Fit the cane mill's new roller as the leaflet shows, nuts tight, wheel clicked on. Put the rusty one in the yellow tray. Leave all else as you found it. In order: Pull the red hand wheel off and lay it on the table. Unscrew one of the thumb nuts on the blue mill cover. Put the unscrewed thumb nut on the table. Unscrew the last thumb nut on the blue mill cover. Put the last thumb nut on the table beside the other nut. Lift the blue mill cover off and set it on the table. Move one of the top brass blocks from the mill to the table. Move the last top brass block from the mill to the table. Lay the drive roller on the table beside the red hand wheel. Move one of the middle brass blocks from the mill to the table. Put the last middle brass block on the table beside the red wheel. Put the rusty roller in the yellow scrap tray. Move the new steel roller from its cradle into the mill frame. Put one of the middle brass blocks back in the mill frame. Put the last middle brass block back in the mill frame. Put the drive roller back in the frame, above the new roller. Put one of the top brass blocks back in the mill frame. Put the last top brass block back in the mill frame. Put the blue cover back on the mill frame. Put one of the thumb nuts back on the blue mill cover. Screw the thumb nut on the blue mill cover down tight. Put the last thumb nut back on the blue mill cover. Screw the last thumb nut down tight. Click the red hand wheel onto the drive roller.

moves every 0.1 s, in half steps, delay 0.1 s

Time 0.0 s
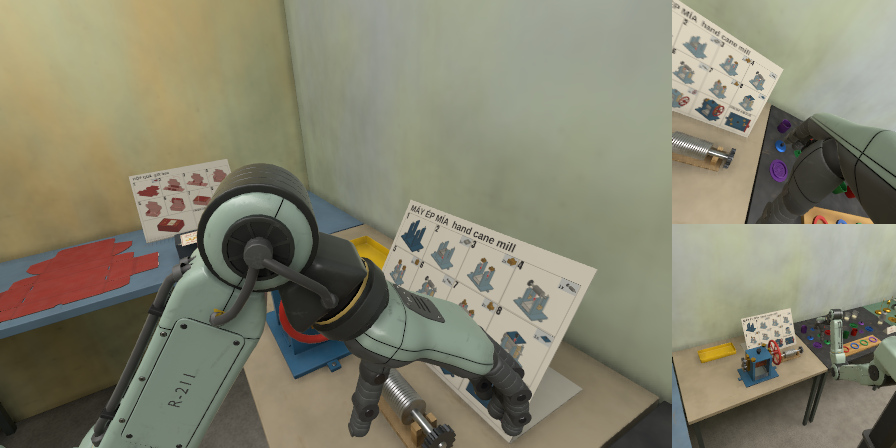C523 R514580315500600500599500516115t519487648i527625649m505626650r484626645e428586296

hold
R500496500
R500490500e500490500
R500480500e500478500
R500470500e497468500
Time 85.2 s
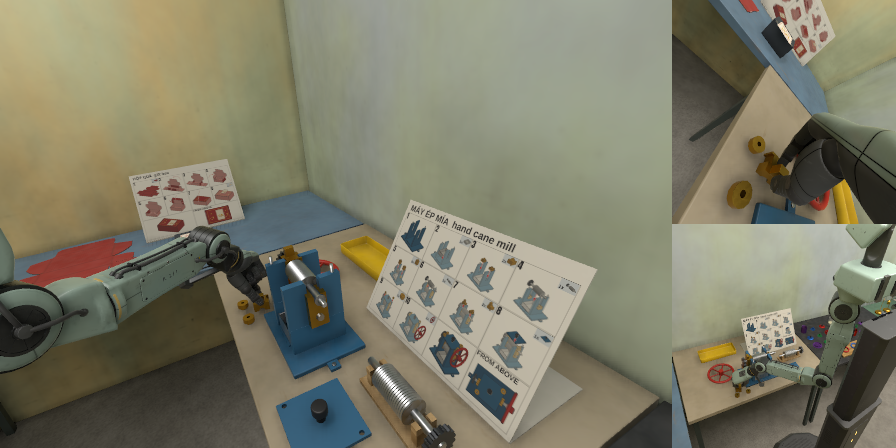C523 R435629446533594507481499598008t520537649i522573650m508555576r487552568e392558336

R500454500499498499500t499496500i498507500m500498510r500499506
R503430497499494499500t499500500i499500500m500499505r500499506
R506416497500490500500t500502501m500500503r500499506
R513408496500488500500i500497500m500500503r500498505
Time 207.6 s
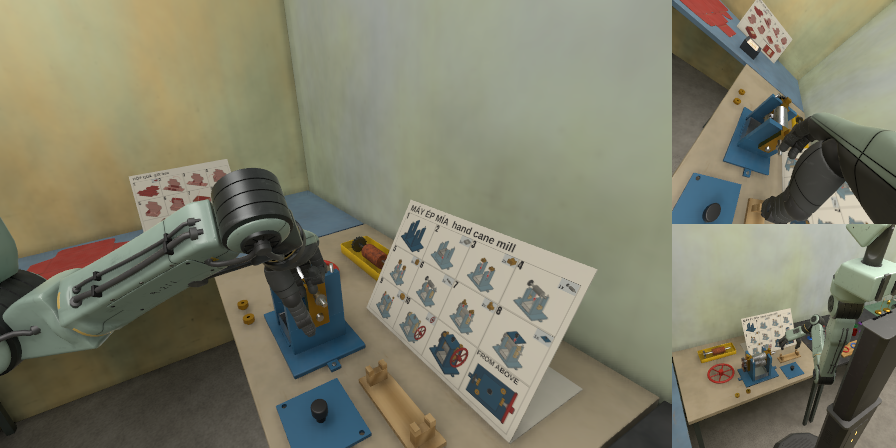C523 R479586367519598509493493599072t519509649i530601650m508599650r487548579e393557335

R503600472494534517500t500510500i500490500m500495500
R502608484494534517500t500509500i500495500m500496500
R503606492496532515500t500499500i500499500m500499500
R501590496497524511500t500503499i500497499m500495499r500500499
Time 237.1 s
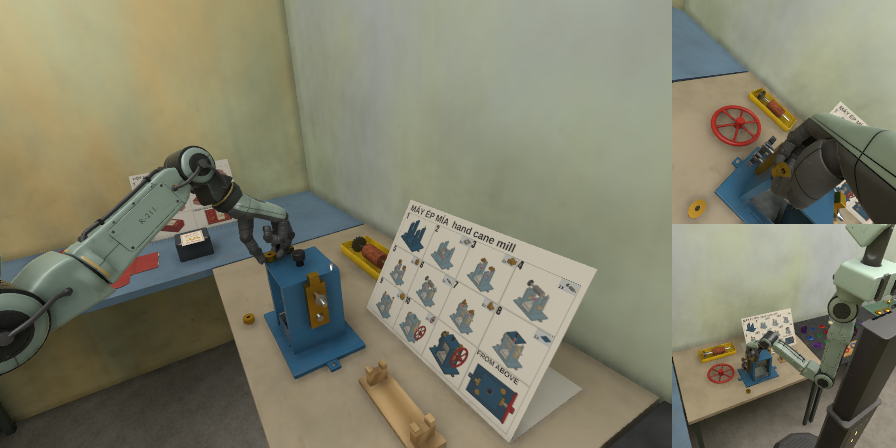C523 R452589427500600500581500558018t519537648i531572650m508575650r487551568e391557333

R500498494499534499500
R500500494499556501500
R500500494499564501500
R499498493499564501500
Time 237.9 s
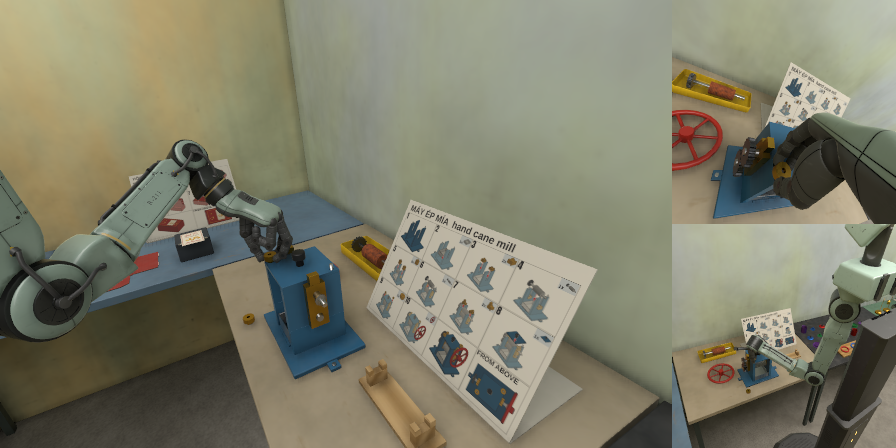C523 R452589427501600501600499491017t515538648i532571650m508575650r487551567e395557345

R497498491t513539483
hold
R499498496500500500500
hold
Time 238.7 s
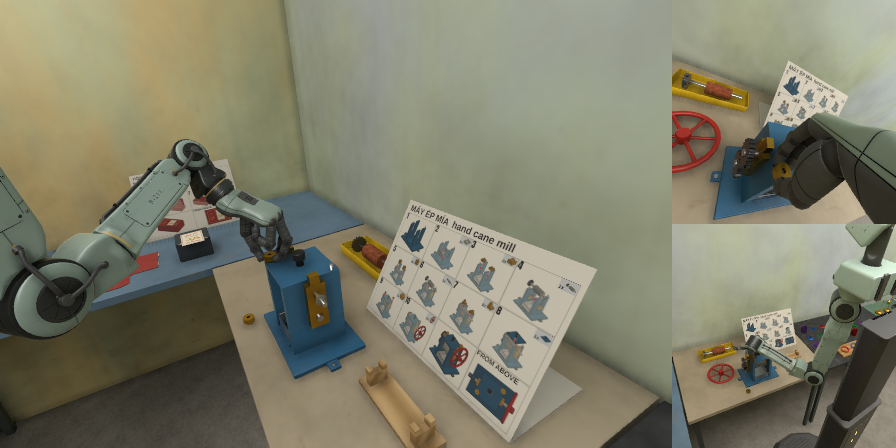C523 R452589427501600501600499490017t515537648i532571650m508575650r487551567e396557347

Rt515539483i495478491
hold
R500500500500500500500
Rt516539483i494478490
hold
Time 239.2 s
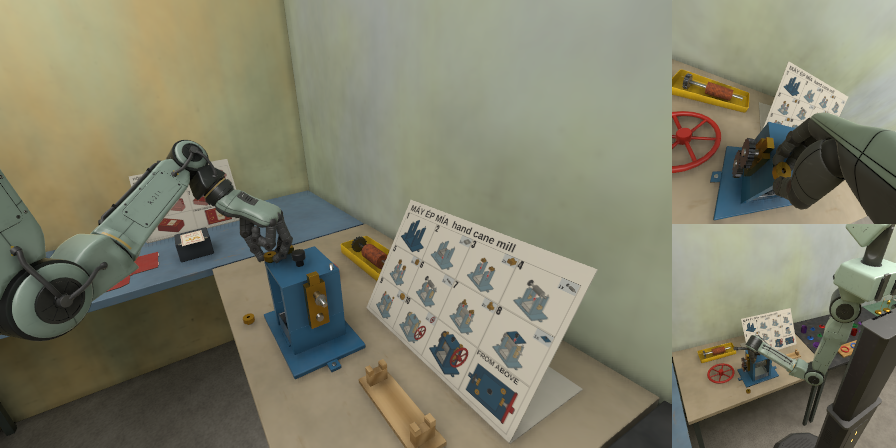C523 R452589427502600501600498491017t516537648i532570650m508575649r487551567e395557346

hold
hold
hold
R497500494499504501500t507521493i499488495m500488495
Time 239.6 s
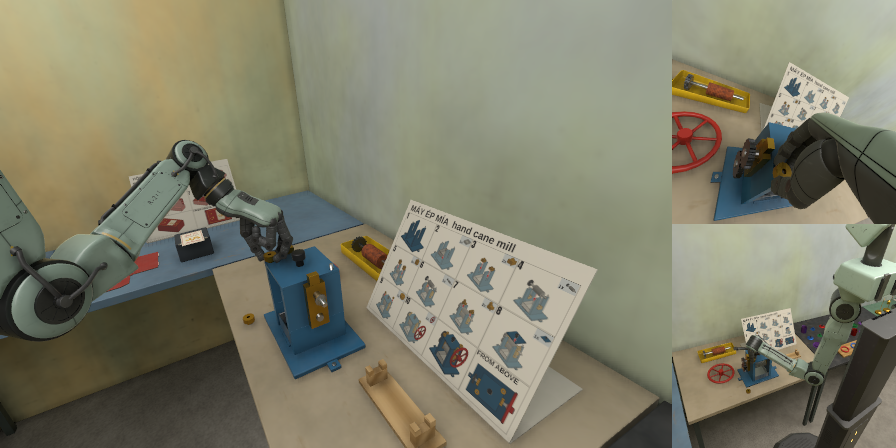C523 R453589427502600501600498492018t519537648i530572650m508575649r487551567e395557346

R497498491496508504500t499500500i500499500m500499500
R497498491t499499500i499500500m500501500
Rt499499500i499500500
Ri499500499m500500499
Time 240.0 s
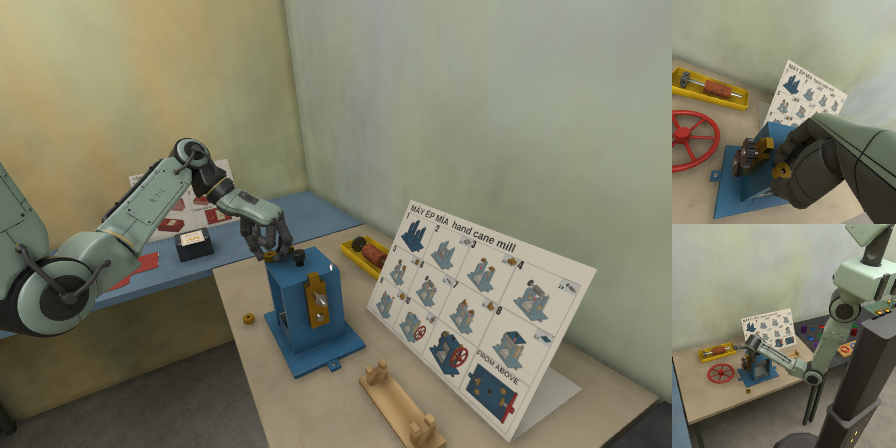C523 R452589427500600500599500489021t519535649i531574650m508576650r487551567e396557347

Rt500499499m500500499
Rt500495500i498502499m500504500r500500501
R499496496t500493500i498507499m500509500r500498506
R497476497500498500500t501493501i499510499r500497508
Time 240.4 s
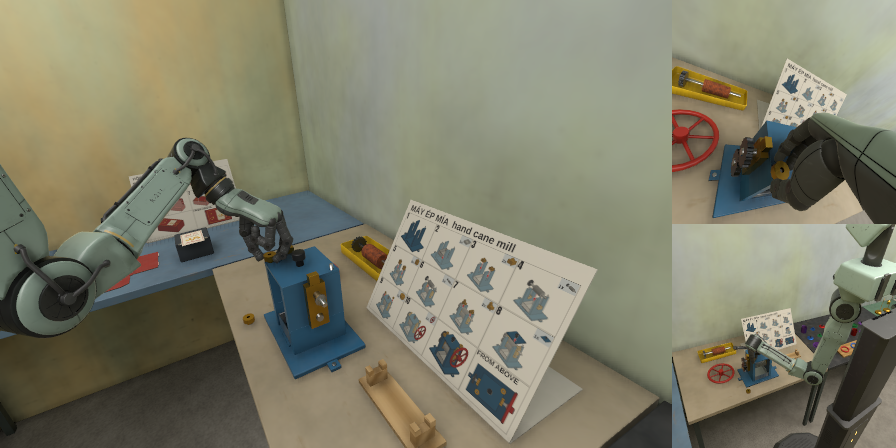C523 R452589426500600500599500488026t519533648i531578650m508578649r487551567e396557347

R497456500500492500500i500509499r500497508
R489454503500480500500i501503500r500499506
R477462508500468500500i501499500m501500500r500500504
R463476511500462500500t500501500i501498501r500501503
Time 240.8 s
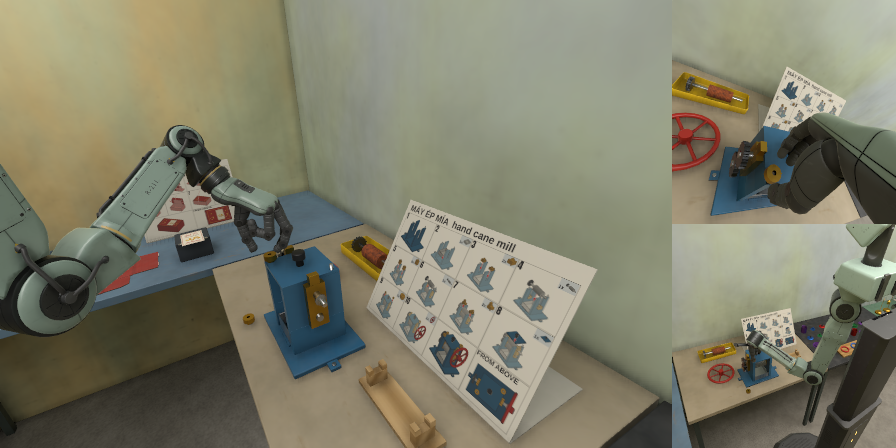C523 R451581426500600500600500496041t519526649i530587649m508586650r487548576e396557347

R449486513499460501500t500501500r500500502
R443492516500462500500
R443496516500462500500
R452506513501462501500
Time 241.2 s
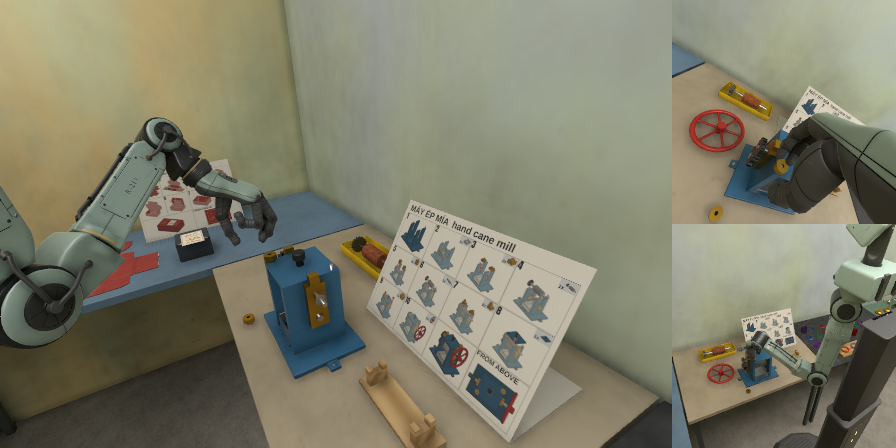C523 R441577429500600499597500525040t520527649i531586650m509586649r487548580e394557342

R460518511501462501500
R473532507501462501500
R483544503500462503500
R490550501501462501500
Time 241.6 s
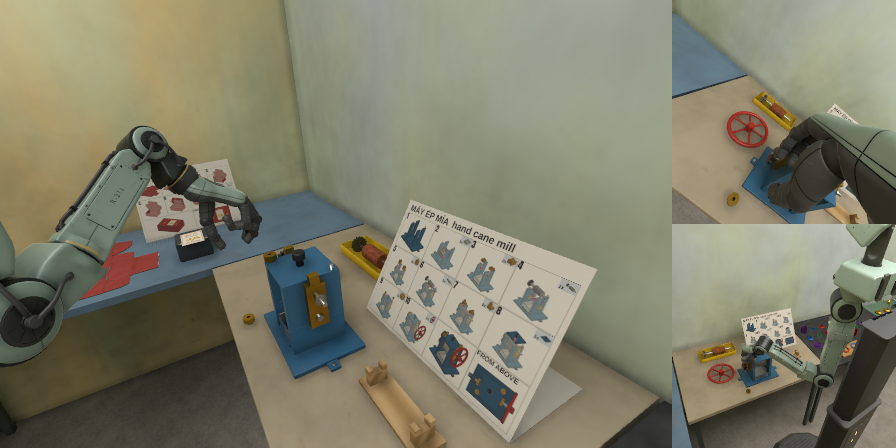C523 R432581432501600499585500552040t520527649i531586650m509586649r487548580e392557335

R493552501501462501500
R496556501501462501500
R497556500503462500500
R497558500501462499500
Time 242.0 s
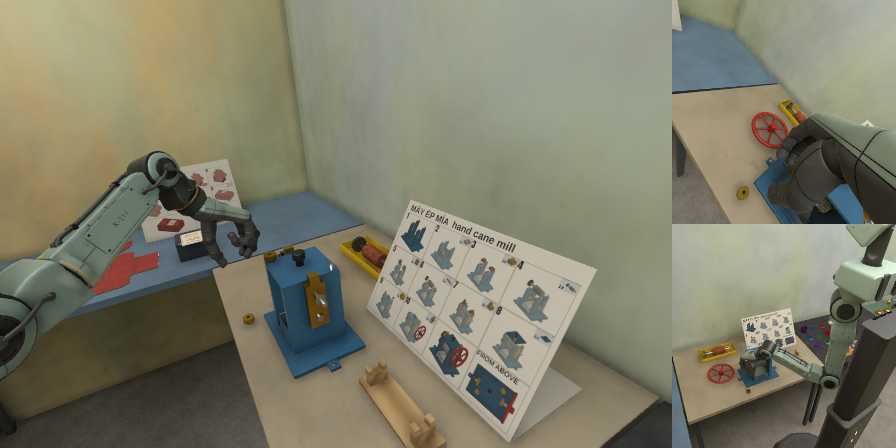C523 R430592432500600499566501575040t520527649i531586650m509586649r487548580e390557327

R497558500500462500500
R500558500501462501500
R501558499501462501500
R501560499501462501500
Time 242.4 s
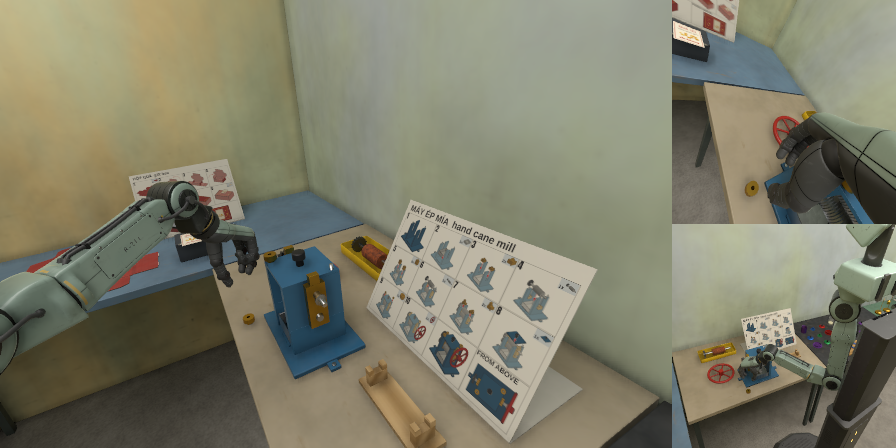C523 R429605432500600499541501591040t520527649i531586650m509586649r487548580e388557325

R501560501503462500500
R501562501501462499500
R501560499500464500500
R501550499501470501500
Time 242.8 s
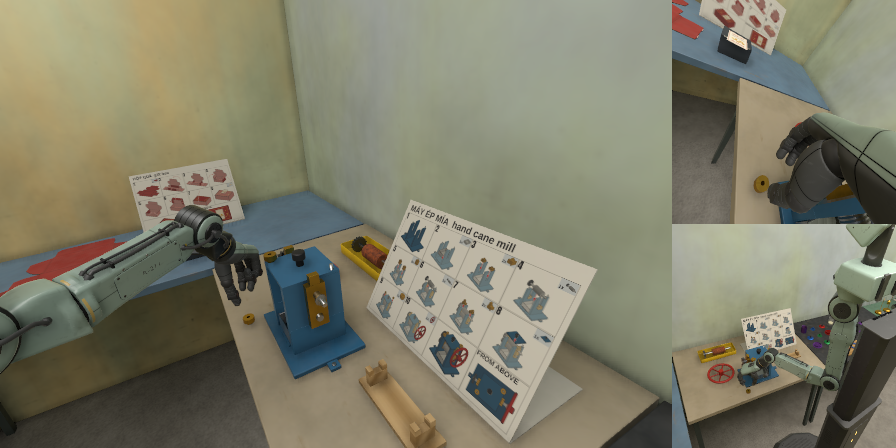C523 R429618433501600500512500599040t520527649i531586650m509586649r487548580e388557327

R500534500501478501500
R499518499
R500506500500498500500
hold
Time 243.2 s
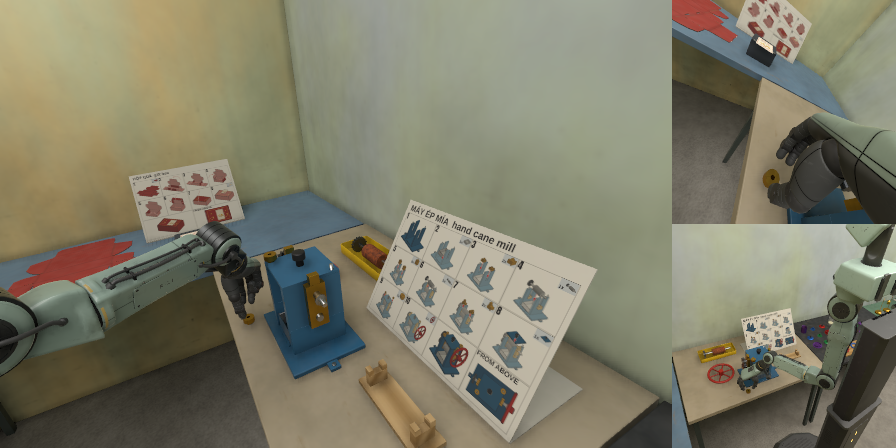C523 R429626432500600500495500600040t520527649i531586650m509586649r487548580e389557331

hold
R501518499
R503536500500498500500
R501542501
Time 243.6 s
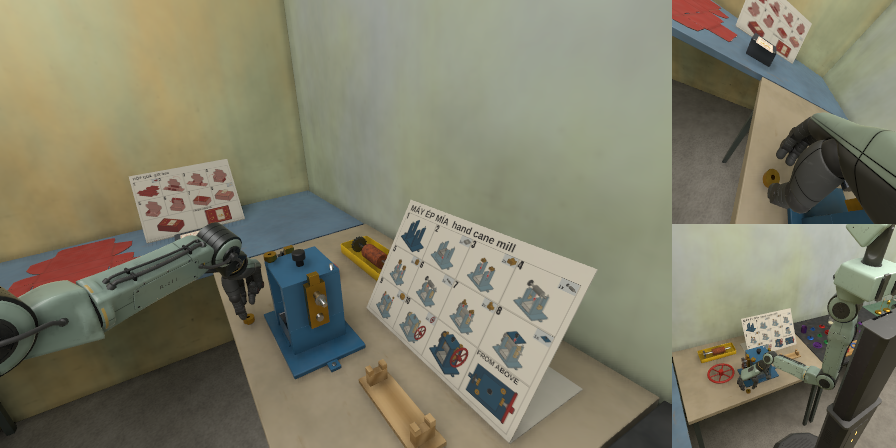C523 R429628432500600500496500600040t520527649i531586650m509586649r487548580e389557331

R500536500
R499520499
hold
R500500500
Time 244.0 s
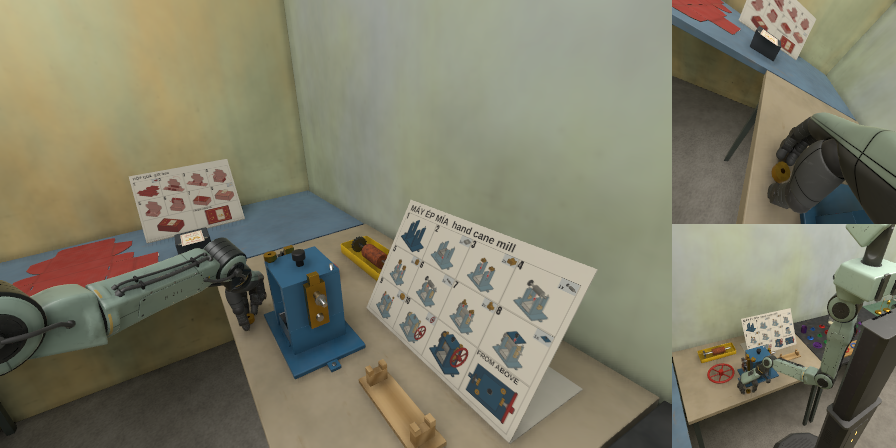C523 R429635433500600500495500600040t520527649i531586650m509586649r487548580e390557333

hold
Rt500502500i500497500m500499501
Rt500505500i500494500m500496501
Rt500505500i500494500m500495500
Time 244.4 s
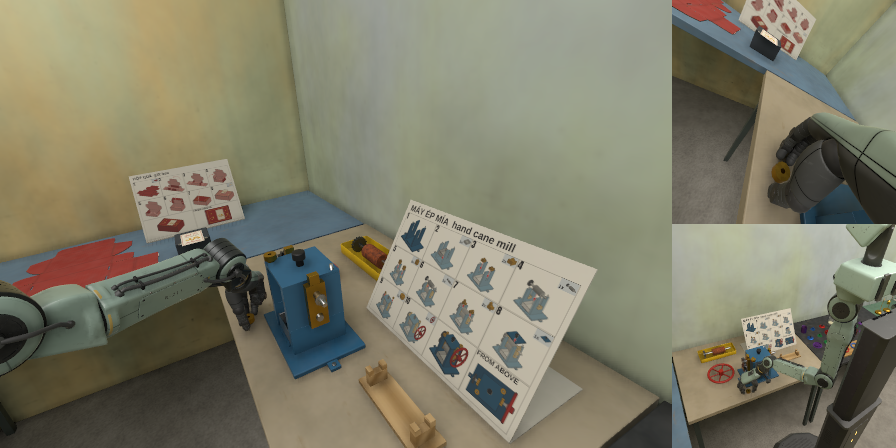C523 R429635433500600500495500600038t520528649i531584650m509585650r487548580e390557333

Rt500505500i500494500m500494500
Rt500505500i500494500m500494500
Rt500504500i500494500m500494500
Rt500504500i500494500m500494500
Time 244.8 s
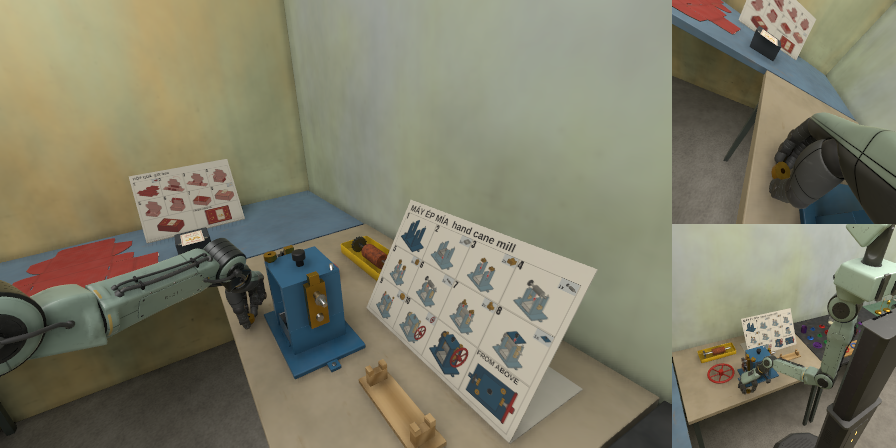C523 R429635433500600500495500600024t520534649i531576650m509578650r487548580e390557333

Rt500503499i499498499m499498499
Rt500510497i499496498m499496497r500501497
Rt501516495i499494497m499494496r500500496
R500496500t501517495i499492498m500493497
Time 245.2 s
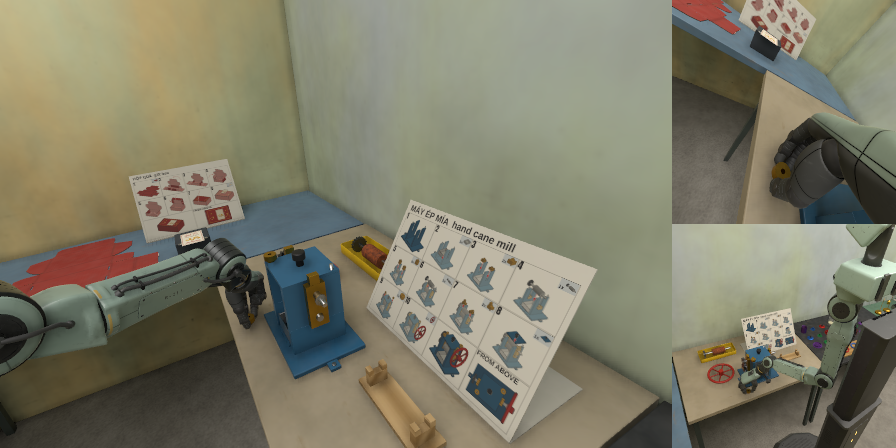C523 R429635433500600500495500600021t520535649i531575650m508576650r487549578e390557333

R500472500i499492498m500492498r500500497
R500444500500498500500r500500497
R501418499500496500500m500492497r500500497
R503400497500494500500r500501497
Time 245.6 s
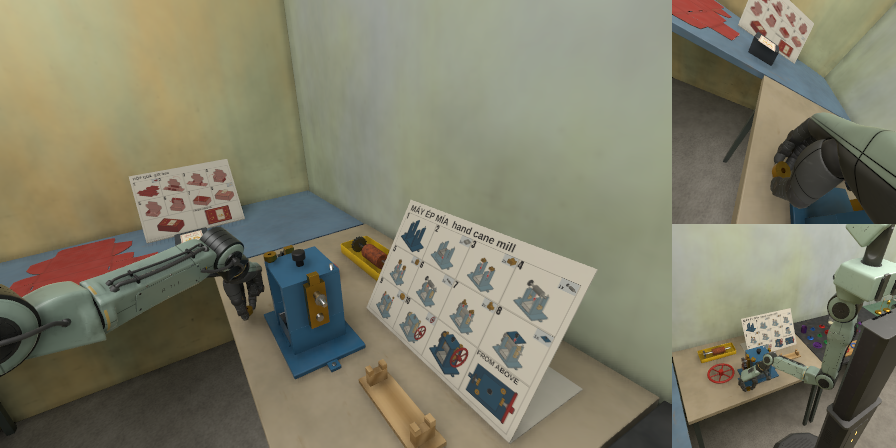C523 R429627432500600500494500600020t520537648i531574650m508576650r487548574e390557331

R504392496499492501500r500501497
R506392494497492500500
R509392492497494500500r500501497
R512394486499494501500
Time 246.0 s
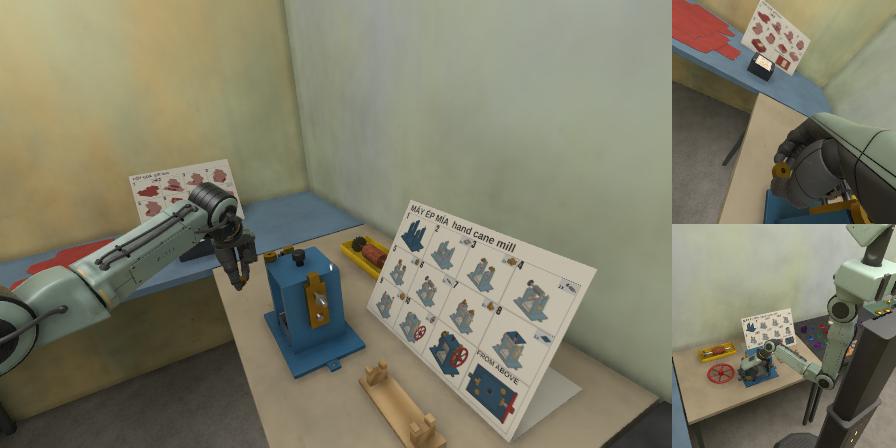C523 R430604431501600500488500599020t519536648i531574650m508576650r487549571e389557331

R517396478499492501500
R526404466499492501500i498492497r500501498
R546426453499492501500
R565454440499492501500
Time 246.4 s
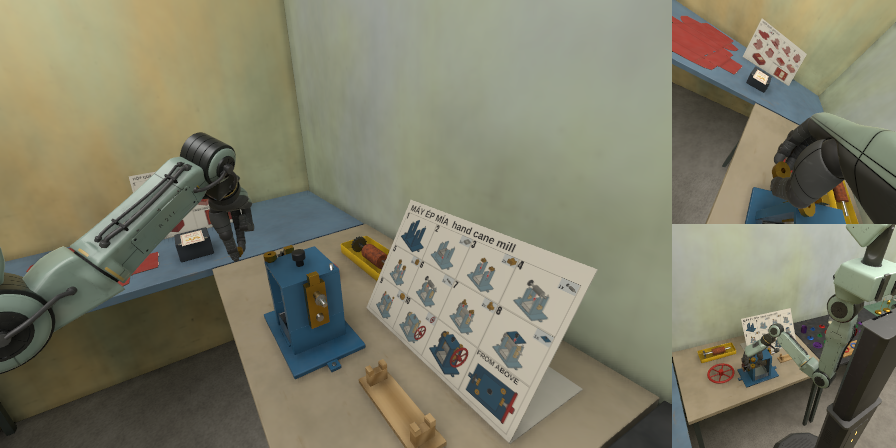C523 R435582425501600501483499599020t519536648i531574650m508576650r487551568e392557335

R584468446499494501500
R595474460497494500500
R604480475497494500500
R608484485497492500500
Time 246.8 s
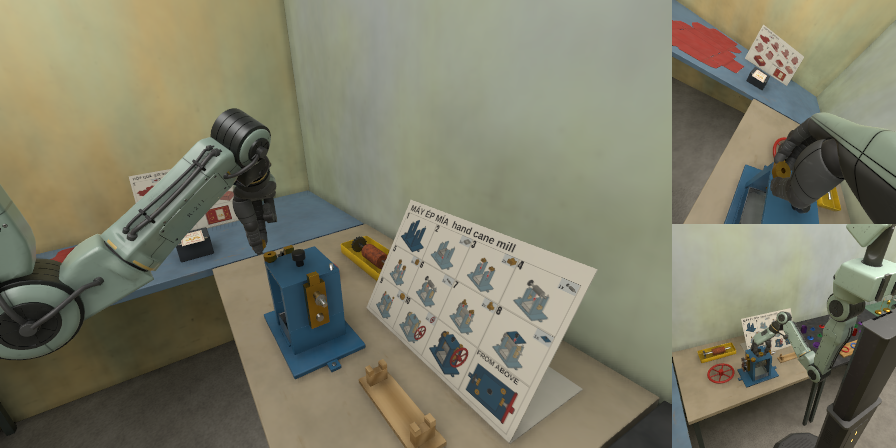C523 R453575414500600501478499598020t519536648i531574650m508576650r487551567e400557341

R609486489497492500500
R608494490499494499500
R602514493499494499500
R589536494499492499500
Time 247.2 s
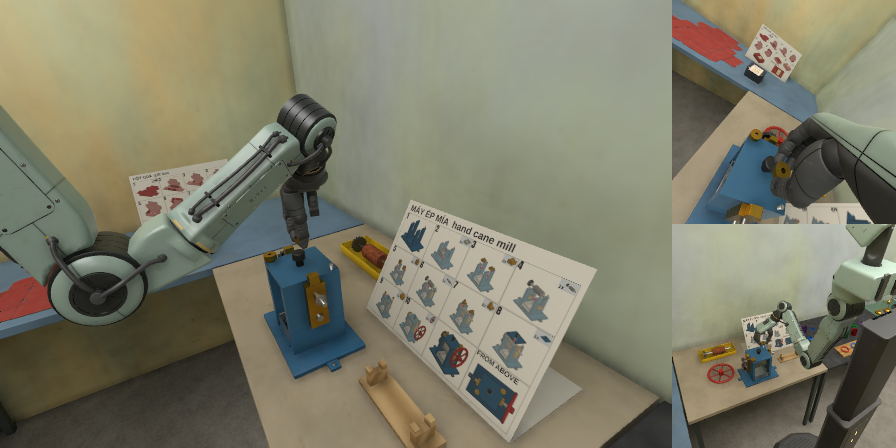C523 R477574412500600500473500596020t519536648i531574650m508576650r487551567e418553349

R558548497
R525548498500496497500
R506530500
hold
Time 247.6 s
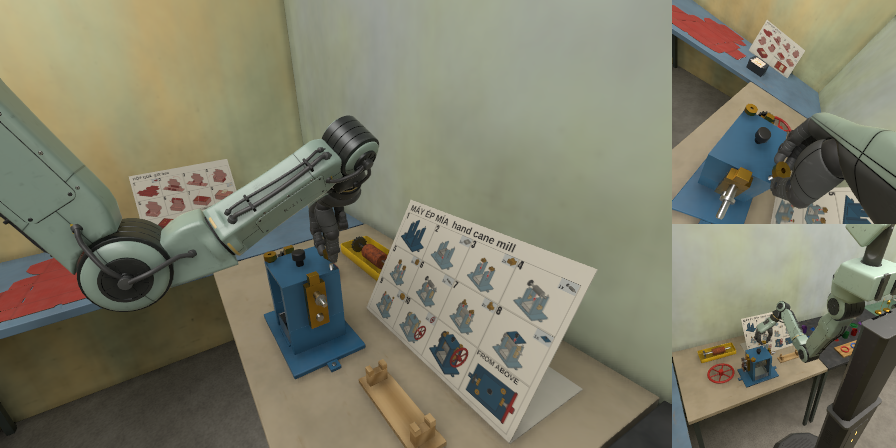C523 R488584411500600500469500595020t519536648i531574650m508576650r487551567e427550351

hold
R500500500
hold
hold
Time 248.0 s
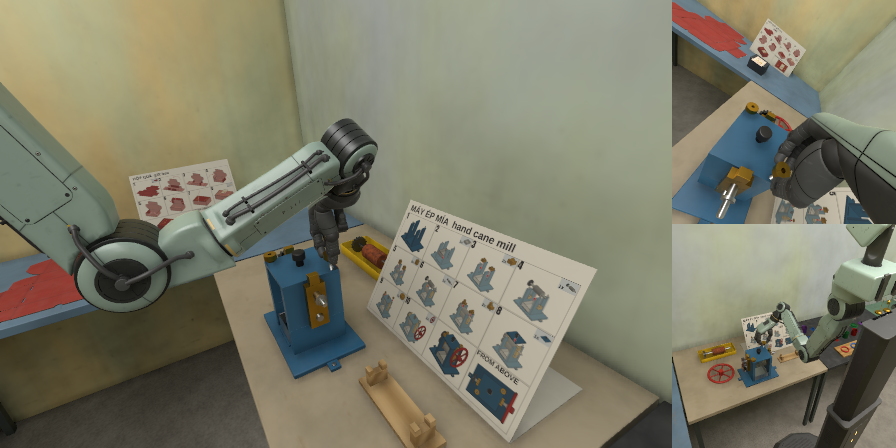C523 R488584411501600500469500595020t519536648i531574650m508576650r487551567e427550350

R499502499501500501500
R500508497
R501512499501500501500
R500512500
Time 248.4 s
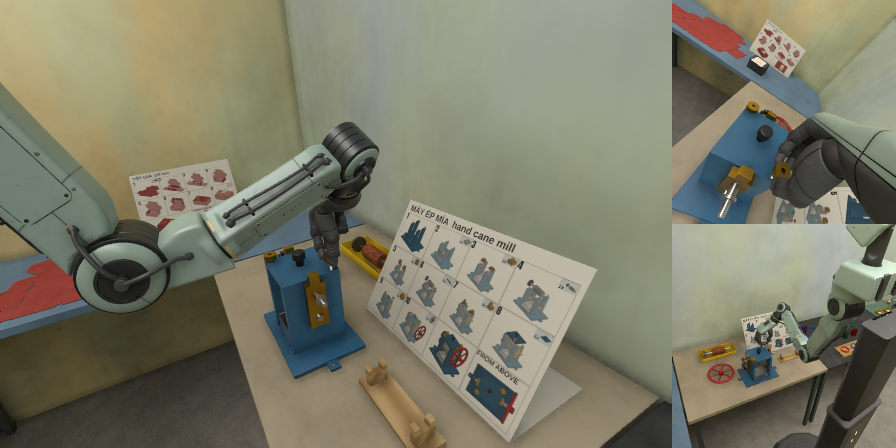C523 R488585411500600501469499595020t519536648i531574650m508576650r487551567e427550350

R500512500
R500512500500506500500
R500508500500532500500
R499502499500558500500
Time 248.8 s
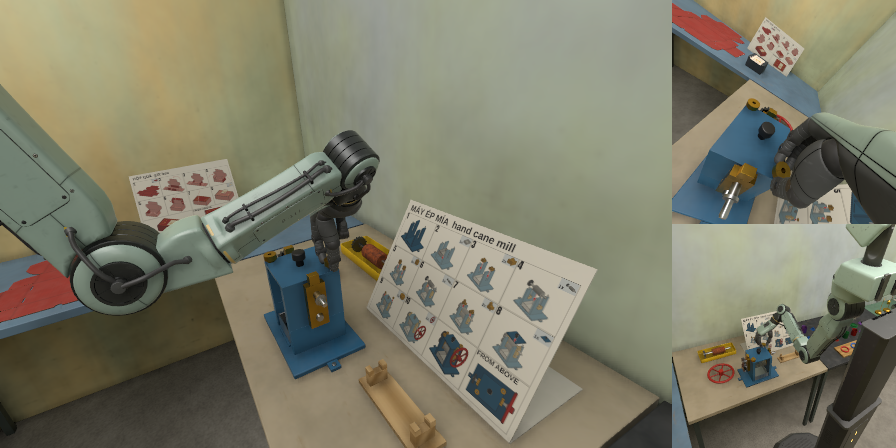C523 R488588411499600501474499596020t520536648i531574650m508576650r487551567e426550350

R499500499500570500500
R500502500500568500500
R501500499501544499500
R501500499
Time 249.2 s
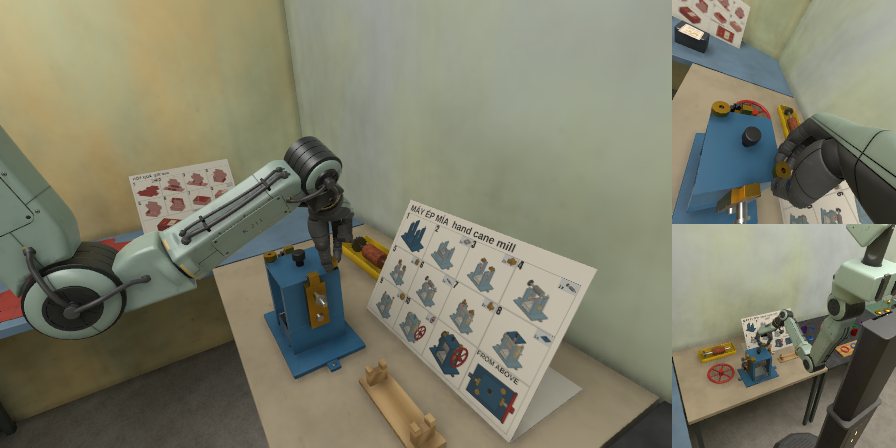C523 R488588411499600501521499598020t519537648i531574650m508576650r487551567e413555345

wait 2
Rt501507498i499496499m500496499
Rt499500500i500499500m500499500
Rt500499500i500501500m500501500
hold
